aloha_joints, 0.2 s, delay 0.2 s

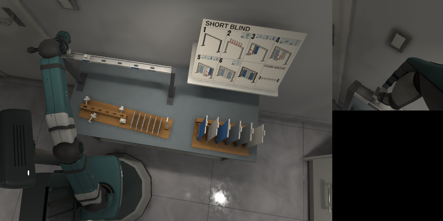R joints -97 29 47 64 22, -47 654 409, -24 5 -97, 19 98 1, 3, tips 15 33 124, 16 58 126, 7 45 64. Torso joints 474. Base. Camera 375 97 1316, 2 27 -96, 100 -3 1
[-1.692, 0.506, 0.827, 1.116, 0.391, 0.03, 0.015, 0.033, 0.124, 0.016, 0.058, 0.126, 0.007, 0.045, 0.064, 0.474, 0.000, 0.000, 0.000]

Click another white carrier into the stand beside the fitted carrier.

[-1.692, 0.499, 0.852, 1.097, 0.390, 0.00, 0.016, 0.041, 0.122, 0.017, 0.049, 0.124, 0.007, 0.045, 0.064, 0.474, 0.000, 0.000, 0.000]
